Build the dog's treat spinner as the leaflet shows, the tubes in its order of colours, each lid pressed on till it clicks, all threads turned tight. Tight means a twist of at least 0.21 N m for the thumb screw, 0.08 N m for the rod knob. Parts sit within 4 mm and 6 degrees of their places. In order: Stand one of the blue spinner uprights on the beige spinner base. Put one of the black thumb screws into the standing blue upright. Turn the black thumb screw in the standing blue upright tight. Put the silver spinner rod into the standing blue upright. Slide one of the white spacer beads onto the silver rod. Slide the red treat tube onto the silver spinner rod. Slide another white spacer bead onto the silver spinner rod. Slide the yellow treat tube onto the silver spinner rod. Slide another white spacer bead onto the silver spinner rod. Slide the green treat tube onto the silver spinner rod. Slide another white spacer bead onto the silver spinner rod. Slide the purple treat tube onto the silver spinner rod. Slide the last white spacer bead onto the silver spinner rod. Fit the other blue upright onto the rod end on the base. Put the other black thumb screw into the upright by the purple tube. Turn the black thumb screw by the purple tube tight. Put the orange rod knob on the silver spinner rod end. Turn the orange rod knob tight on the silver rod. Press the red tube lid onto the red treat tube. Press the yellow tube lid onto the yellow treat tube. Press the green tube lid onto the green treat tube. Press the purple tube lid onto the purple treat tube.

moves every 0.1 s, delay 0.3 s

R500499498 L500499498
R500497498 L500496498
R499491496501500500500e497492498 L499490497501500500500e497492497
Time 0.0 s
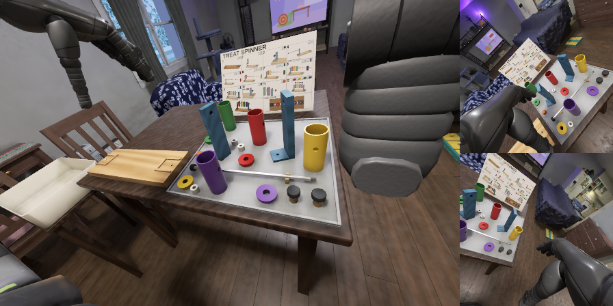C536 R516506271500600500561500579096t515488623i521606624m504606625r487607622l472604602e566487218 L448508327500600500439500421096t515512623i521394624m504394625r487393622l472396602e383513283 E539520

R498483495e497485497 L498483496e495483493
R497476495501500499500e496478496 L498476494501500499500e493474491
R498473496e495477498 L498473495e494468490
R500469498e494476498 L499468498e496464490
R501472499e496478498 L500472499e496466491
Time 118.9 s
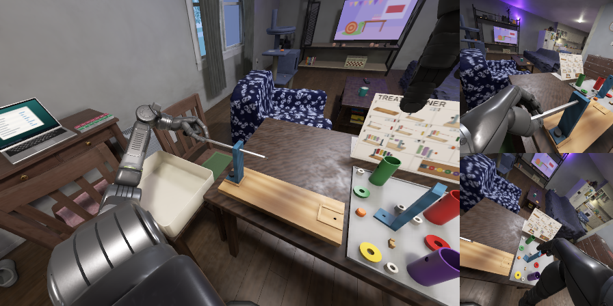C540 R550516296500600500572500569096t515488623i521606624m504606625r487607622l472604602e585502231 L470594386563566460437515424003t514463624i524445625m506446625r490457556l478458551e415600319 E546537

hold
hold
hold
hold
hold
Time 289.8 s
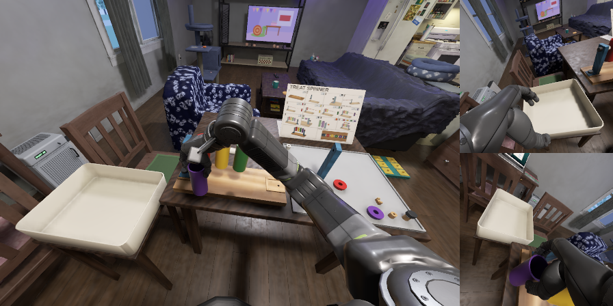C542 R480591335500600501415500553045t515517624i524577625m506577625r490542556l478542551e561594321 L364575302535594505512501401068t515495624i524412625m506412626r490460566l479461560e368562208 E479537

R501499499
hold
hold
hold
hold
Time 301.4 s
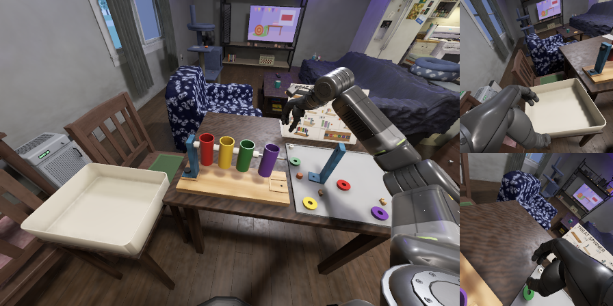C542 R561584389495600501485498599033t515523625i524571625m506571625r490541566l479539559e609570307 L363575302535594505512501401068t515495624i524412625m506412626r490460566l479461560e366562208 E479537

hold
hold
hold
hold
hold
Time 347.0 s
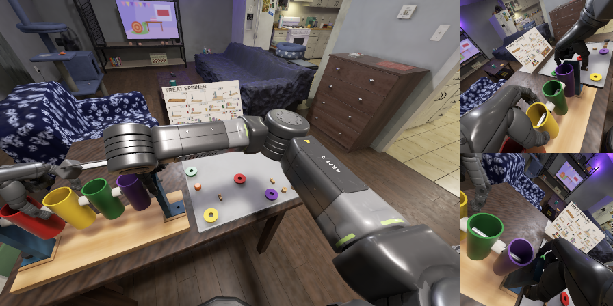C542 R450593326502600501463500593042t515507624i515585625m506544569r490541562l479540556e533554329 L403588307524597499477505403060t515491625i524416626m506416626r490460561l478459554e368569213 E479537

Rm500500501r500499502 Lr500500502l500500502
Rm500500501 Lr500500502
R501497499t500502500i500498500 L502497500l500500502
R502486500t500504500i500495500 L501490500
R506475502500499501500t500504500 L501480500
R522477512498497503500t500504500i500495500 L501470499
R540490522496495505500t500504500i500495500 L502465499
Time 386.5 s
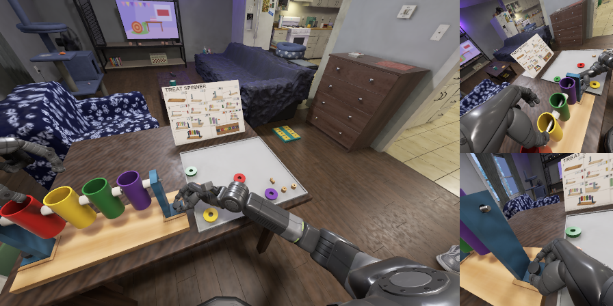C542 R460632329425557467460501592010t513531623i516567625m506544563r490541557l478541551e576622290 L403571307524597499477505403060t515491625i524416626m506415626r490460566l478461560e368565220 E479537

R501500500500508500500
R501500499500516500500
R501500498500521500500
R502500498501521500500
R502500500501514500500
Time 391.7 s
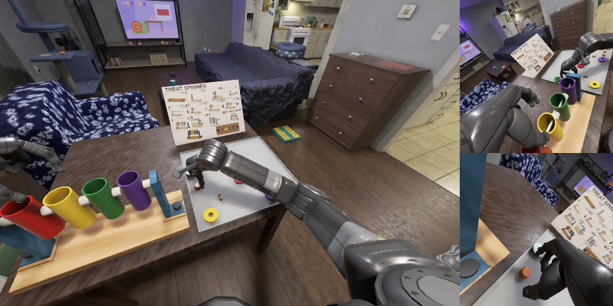C542 R472627355500600500440500580060t515501626i518595627m505557610r490540566l479539560e560602316 L403571307524597499477505403060t515491625i524416626m506415626r490460566l478461560e368564219 E479537

hold
Rt500505501i500495501m500492500
Rt500511501i500489501m500488500
Rt500513501i500489500m500488500
Rt500512500i501493499m500488500
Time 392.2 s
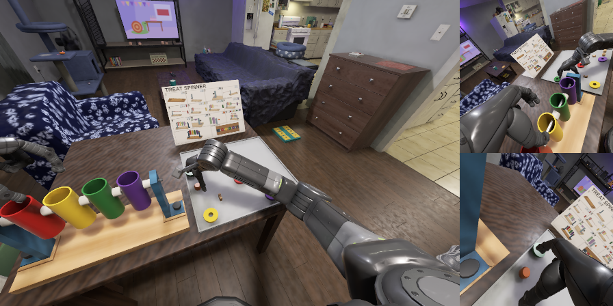C542 R472627355500600500440500580096t515488623i523605624m506606625r490540566l479539560e560602316 L403571307524597499477505403060t515491625i524416626m506415626r490460566l478461560e368564219 E479537

Rt500512500i501492499m500488500
Rt500512500i500489500m500488500
Rt500512500i500488500m500490500
Rt500504500i500494500m500495500
Rt500503500i500495500m500497500
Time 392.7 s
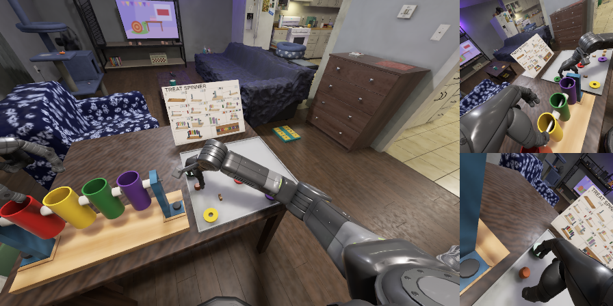C542 R472627355500600500440500580068t515505624i524590625m506587625r490540566l479539560e560602316 L403571307524597499477505403060t515491625i524416626m506415626r490460566l478461560e368564219 E479537

Rt500499500i500499500
Rt500505500i500497500m500497500r500500499l500500499
Rt500501500m500499500r500500501l500499500
Rt500504500i500497500m500498500r500501500l500499500
Rt499500500i500499500m500501500r500500501l500500501
R501507500
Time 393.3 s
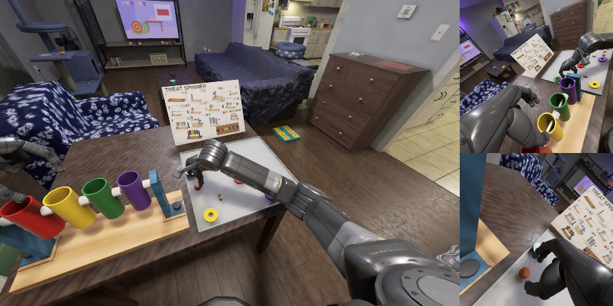C542 R472627355500600500440500580047t515516625i524578625m506576625r490540566l479539559e560602316 L403571307524597499477505403060t515491625i524416626m506415626r490460566l478461560e368564219 E479537

R501521500t500499500
R501529500
R501524500501499500500
R501514500
R501506499
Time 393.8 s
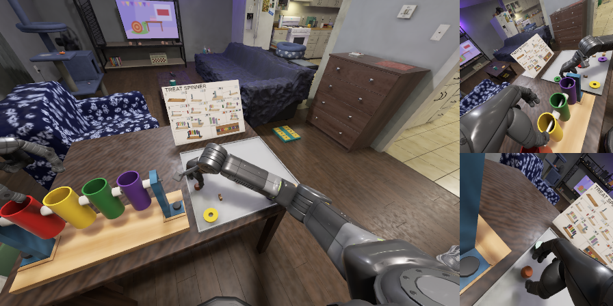C542 R472632356500600500440500580044t515517625i524576625m506576625r490540566l479539560e561604315 L403571307524597499477505403060t515491625i524416626m506415626r490460566l478461560e368564219 E479537

R501501499500500500500
hold
Rt500506500i500494500m500494500
Rt500512500i500488500m500489500
Rt500512500i500488500m500488500
Rt500505500i500498500m500495500
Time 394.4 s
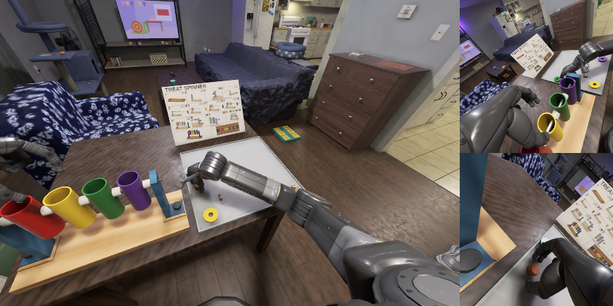C542 R472638356500600500439500580044t515517625i524576625m506576625r490540566l479539560e561606313 L403571307524597499477505403060t515491625i524416626m506415626r490460566l478461560e368564219 E479537

Rt500505499i499497499m500497499r500500499l500500499
Rt501511497i499494498m500495498r500500497l501500497
Rt501514496i499492498m500493497
Rr500500497l501501497
Rt501514496i499492498m500492497r500500497l501500497
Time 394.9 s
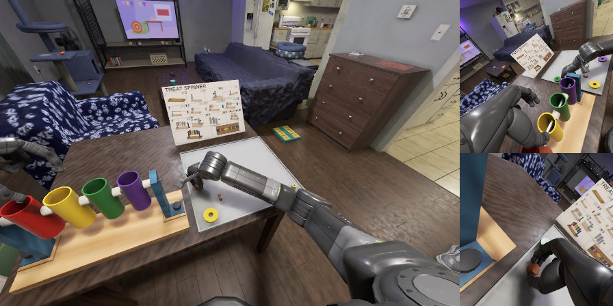C542 R472638356500600500439500580022t515528625i523565625m506566625r490540566l479539560e561606313 L403571307524597499477505403060t515491625i524416626m506415626r490460566l478461560e368564219 E479537

Rr500500497
Rr500500497l500500498
Rt501515495r500500497l500500498
Rl500500498
R501497500i499492498r500501498l500501498 L500499500t500498500i500503500m500503500
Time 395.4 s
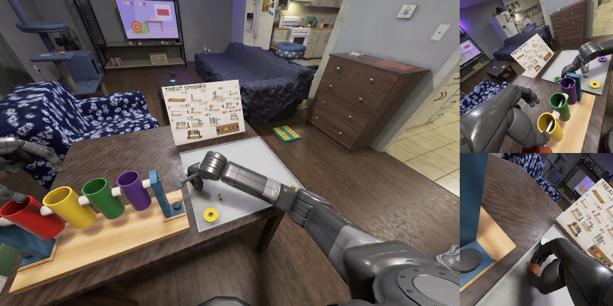C542 R472638356500600500439500580020t515530624i524564625m506565625r490540561l479539555e561606313 L403571307524597499477505403060t515491625i524416626m506415626r490460566l478461560e368564219 E479537

R502489500497501504500m499492497 L493498505498498497500t500492500i500508500m500509500
R502477501494502508500 L485496512497495493500t500498500i500503500m500504499
R503466501491504513500r499501499l500501499e510492505 L476495519496492488500t500493500i499503500m500503499r500500499l501500499
R504459501489504515500 L470495523495491485500t500499500i500503500m500503500r501500500l501500500
R506458500488505517500 L466495525495490484500t500496500i500506500m500505500
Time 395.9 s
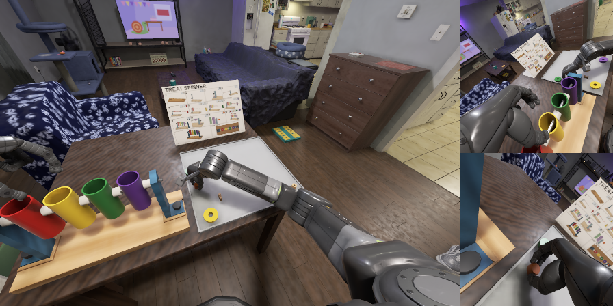C542 R472635356497600498440500580019t515530624i524564625m506565625r490541558l479540552e561606313 L401571308527596498478504402051t515487625i524421626m506421626r490460566l478461560e368565220 E479537

R507461498488504517500r500501499l500501499 L466495525495489484500t500496500i500504500r500500501
R510466496488504517500 L467494524495489484500
R512469494488504517500 L467495523494489484500t500495499i500503499m500503499r499500500
R514474492488505517500 L469496521494489484500t501487497i499507498m500507498r500500497l500500498
R515477491488505517500 L471499517495489484500t500499500i500499500m500500501r500499500l500500499
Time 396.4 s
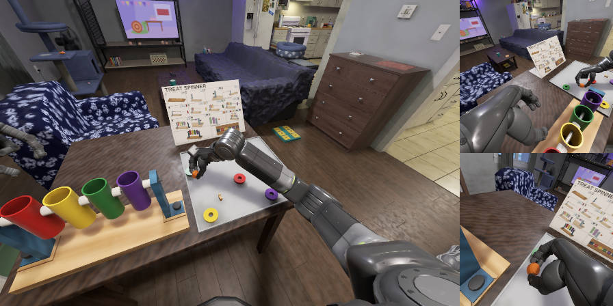C542 R474616355471594481446500584019t515530624i524563625m506565625r490542557l478542551e567603314 L386569320551586496495499400041t515482625i524426626m506426625r490460566l479461560e370565229 E479537

R516480489488504517500 L474501510495489484500i500497501m500498501r500500501l500500501
R517482487488504517500 L476504504495489484500l500500501
R516484486489504517500 L480508496494490485500
R515486486489504517500 L483511489494490485500
R511487486488504517500 L486515481494489484500
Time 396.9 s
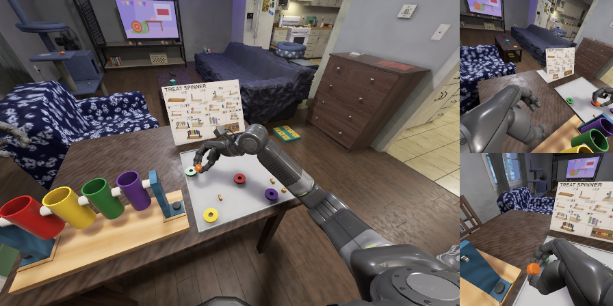C542 R479604350443576467452503588019t515530624i524563625m506565625r490542556l478542551e576606309 L372568328574567500511488401036t515478624i523427625m506427625r490460566l479461560e373562241 E479537

R507489485488504517500 L489518474495489484500e491519466
R501490484488504517500 L492521468495489483500e490521457
R495493484488504517500 L494522465495489483500
R487495484487504517500 L495524463494489483500
R479497483488503517500 L496523463494490484500
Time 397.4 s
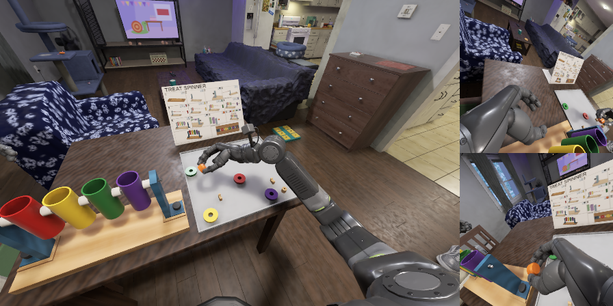C542 R483597343422549460458507590019t515530624i524563625m506565625r490542556l478542551e583613298 L364574321589545509523473406037t515479624i523427626m506427625r490460566l479461560e372567235 E479537

R471499483488503517500 L496523463494490484500
R466501483488503516500 L496523463495490484500
R469502485490503514500 L496522463495490483500
R475501487492503511500 L497522464495490484500
R487500493495502507500 L498519469495491486500
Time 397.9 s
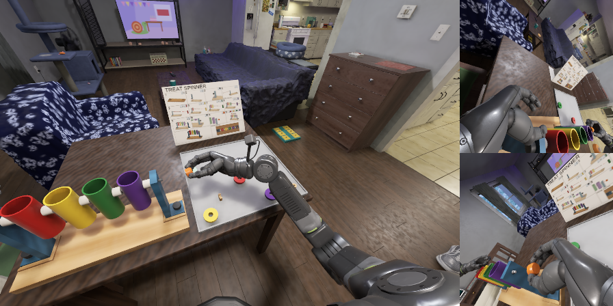C542 R473594335410516458460514591019t515530624i524563625m506565625r490542556l478542551e577623287 L362586304595520523530457415037t515479624i523427626m506427625r490460566l479461560e369575212 E479537

R496500497 L499515476496493489500
L500507487
L501502495499499498500
hold
hold
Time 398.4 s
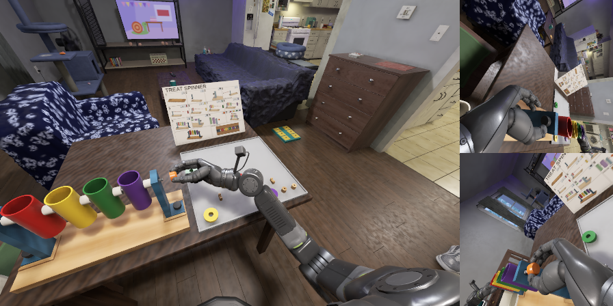C541 R464594332408499460461518590019t515530624i524563625m506565625r490542556l478542551e568629280 L360594290593500537531443424037t515479624i523427626m506427625r490460566l479461560e370572193 E479537

Ri498491497r500501499
hold
L501499500
hold
hold
hold
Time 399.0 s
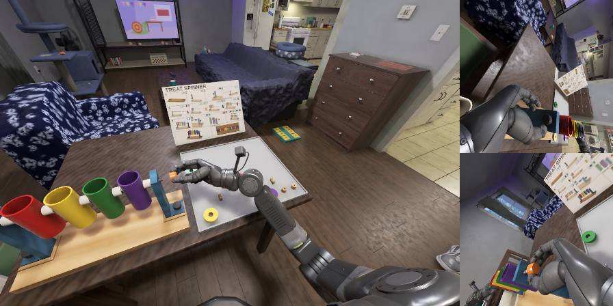C542 R464594331408500460461518590019t515530624i523563625m506564625r490543556l478542551e568629280 L360595290593500537530443424037t515479624i523427626m506427625r490460566l479461560e370571191 E479537

hold
L502499500
hold
L502499500
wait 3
Re503498503
Re512493510
Re520488516
R501499501e522486518
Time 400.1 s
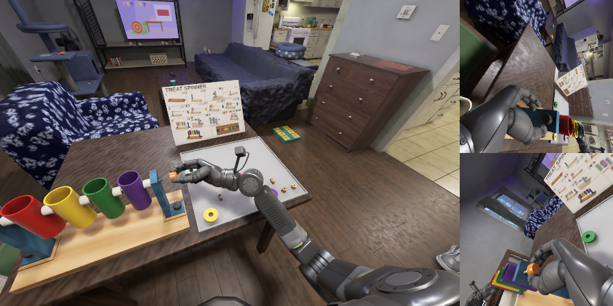C542 R464594331408500460461518590019t515529624i523563625m506564625r490543556l478542551e568629280 L360595290593500537530443424037t515479624i523427626m506427625r490460566l479461560e370571191 E479537

Re515489512
hold
L501499500
hold
hold
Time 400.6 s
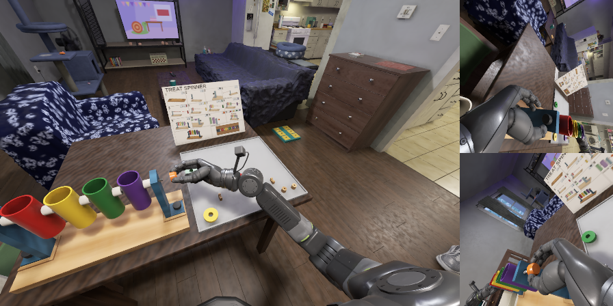C542 R464594331408500460461518590019t515529624i523563625m506564625r490543556l478542551e575624286 L360595290593500537530443424037t515479624i523427626m506427625r490460566l479461560e370571191 E479537

R498499498501501500500t502519494i499490497m500491497 L513498505e502506497
R495499497501502499500t503524492i498487496m500489496 L523497509e503508494
R492499495501503499500t503525491 L525498510e503508494
R493499496i498486495m500488495 L518498507e502504496
R495499497t503525491 L509498504
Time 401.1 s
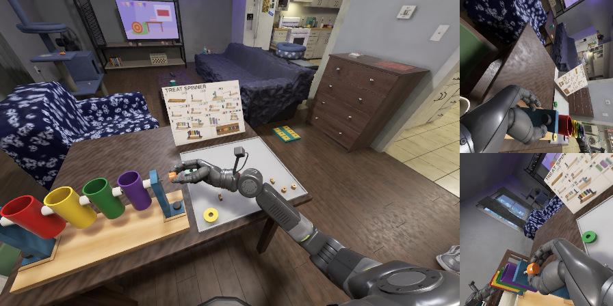C541 R463594331408500461462517591019t515530624i524563625m506564625r490543556l478542551e575624286 L363595291593500537530443424037t515479624i523427626m506427625r490460566l479461560e371571191 E479537

R499499499500501500500 L504498501
hold
Lt500496500i500504500m500503500
R501499501 Lt500490500i500509500m500508500
Lt500487500i500502500m500512500
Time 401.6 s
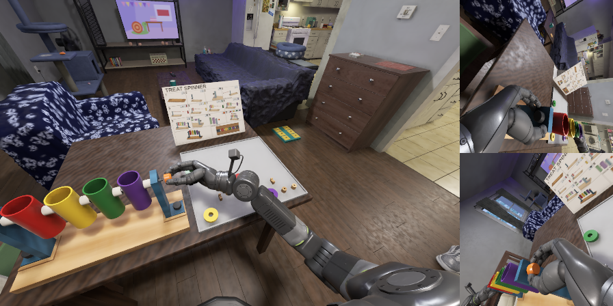C541 R461594330407501464465517592018t515530624i524562625m506564625r490543556l478542551e572626284 L369594293593500537530443424037t515479624i523427626m506427625r490460566l479461560e372573189 E479537

Lt500491500i500503499
Lt500496498i499506498m500499499r500500499l500500499
Lt501496498m500498499r500500497l500500498
Lt501491497i499509499m500505498l501500497
Lt501490498i500508500r500500497
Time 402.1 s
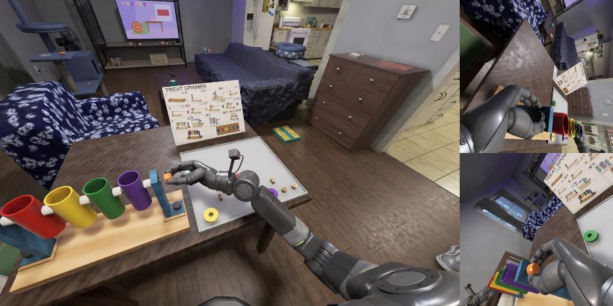C541 R461594330407501464465517592018t515530624i524562625m506564625r490543556l478542551e572626284 L368594293593500537530443424022t515470625i524430625m506436626r490460566l479461560e372573189 E479537

Lt501489497i500507499r500500497l501499497
Lt501488497m500505498r500500497
Lt501486496i499506498m500506498l500500498
Lt501485495r500499498l500499498
R500499499t504523492i498488496m499489496 Lt501484495i499507498m499507497r500499498
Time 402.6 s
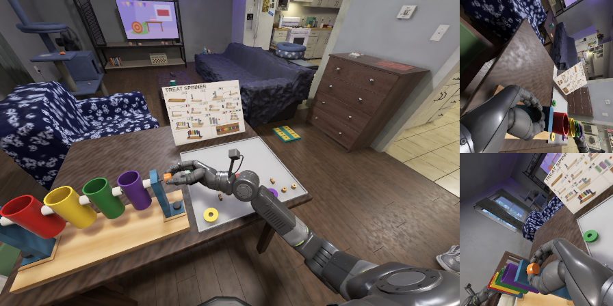C541 R461594330407501464465517592018t515530624i524562625m506564625r490543556l478542551e572626284 L369594293593500537530443424017t515469624i524437625m506437625r490460562l479460556e372573189 E479537

R497499498500499500500t503522493 Lt501483495r500499498l500499498
R494500497t503521493i498489496m500490496 Lt502482494i499508498m499508497r500499498
R493500498
R495500498496500498500t502520494m500491497 Lt502482494r500499498l500499499
R498499499489500495500i498490497
R500498500483500493500
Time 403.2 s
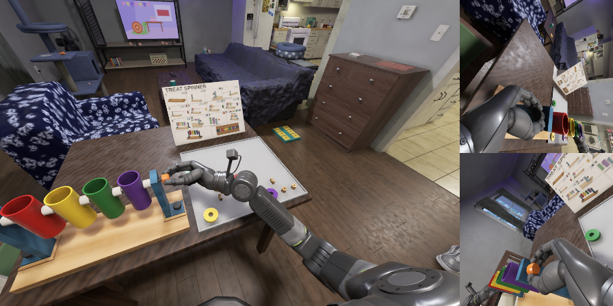C541 R459594329407501463464517592019t515529624i524563625m506564625r490543556l478542551e571627285 L369594293593500537530443424016t515468624i524437625m506437625r490459558l479459552e372573189 E479537

R500499500481500492500 Lt502479493i498510497m500509497r499499499l500500499
R500499501481500492500 Lt502476491i498511496m500510496
R500499500481500492500 Lt502475490i498512496
R500499500481500492500 Lt502477492i498511496m500509496
R500499501480500492500 Lt502481493i498509497m500508497
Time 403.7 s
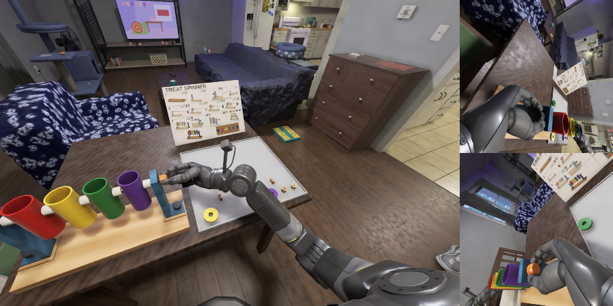C541 R458594329407502463467540585019t515530624i523563625m506564625r490543556l478542551e566626287 L368594293593500537530443424016t516468624i524438625m506437625r490458556l478458551e372573189 E479537

R500499501480500492500 Lt502478492i498510496m500509496
R500499501481500492500 Lt502475490i498512496m500510495
R500499500481500492500 Lt502474490
R500499501481500493500t504519494 Lt501481493i498509497m500507497
R500499501481500493500
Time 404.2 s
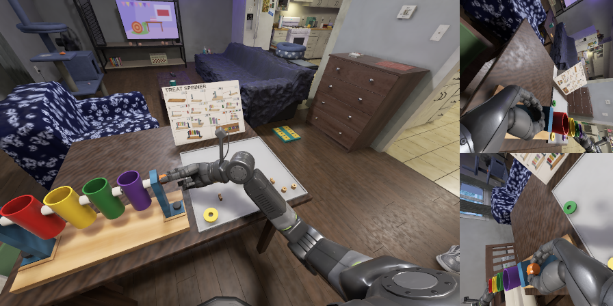C541 R458594329407502463475570567019t515530624i523563625m506564625r490543556l478542551e561624293 L368594293593500537530443424016t516468624i524438625m506437625r490457556l478458551e372573189 E479537

R500499501481500492500 Lt502478492i498511497m500509497
R500499501481499492500 Lt502480493i499510497m500508497
R500499501481499492500 Lt501481493
R500499501481500492500 Lt502478492i498511496m500509496
R500499501481500492500 Lt502475491i498512496m500510496
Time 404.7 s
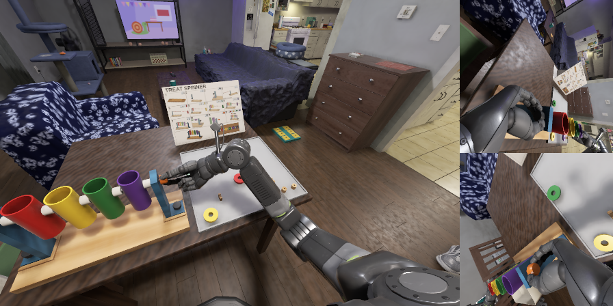C541 R458594329407502462486590540019t515530624i523563625m506564625r490543556l478542551e557620300 L368594293593500537530443424016t516468624i523437625m506437625r490457556l478458551e372573189 E479537

R500499501480500493500 Lt502474490i498513496m500511496
R500499501480500493500
R500499501481500492500
R500499501481500492500e493490510
R500499501485500494500
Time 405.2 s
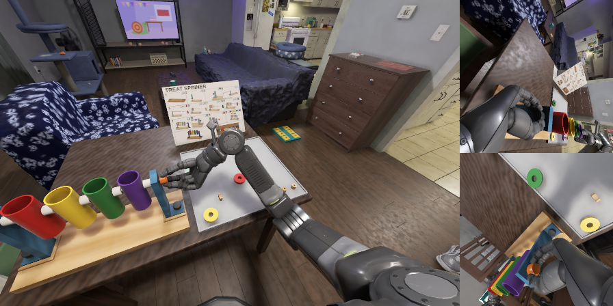C541 R458594329408501461498600508019t515530624i523563625m506564625r490543556l478542551e551615305 L369594293593500537530443424015t515468624i524438625m506437625r490457556l478458551e372573189 E479537

R501499501492500497500e501494506
hold
hold
hold
Rt501509497i500495498m500495498
